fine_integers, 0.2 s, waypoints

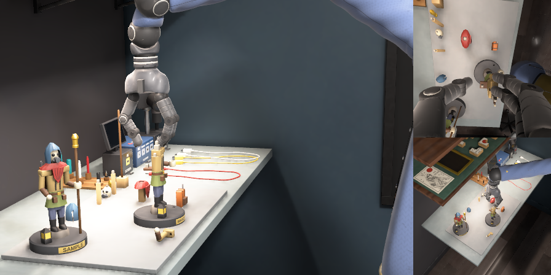R 829 -56 212, -2 1 -100, -95 -32 2, 40, tips 0 -32 177, 15 31 178, -15 30 177. Base. Camera -194 1239 548, 54 -82 -20, -84 -55 -2
82897,-5592,21155,25407,-18324,-358,3994,0,-3205,17700,1517,3083,17827,-1517,2995,17652,0,0,0

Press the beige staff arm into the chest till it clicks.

82918,-5542,22544,25493,-18403,-12,4171,0,-3285,17689,1517,3143,17832,-1517,3328,18099,-4,50,1
